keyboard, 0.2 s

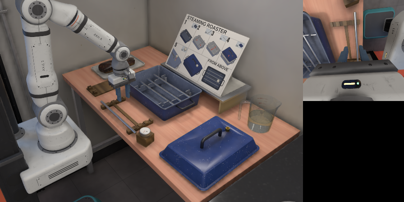R -137 766 1130, 0 100 1, -80 1 -60, 34. Base. Camera 1781, -1 57 82, 100 2 0

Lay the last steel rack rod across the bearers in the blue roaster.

> a7 s9
